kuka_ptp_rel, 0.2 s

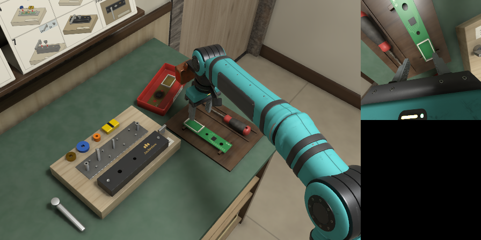R joints 23 13 91 0 75 -12, 729 -278 72, 0 0 -100, 19 98 0, 58. Base. Camera 250 427 992, 41 -52 -75, -72 -69 8

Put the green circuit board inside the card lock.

PTP_REL {A1 0.21, A2 -2.57, A3 3.97, A4 0.01, A5 -1.46, A6 -8.31}
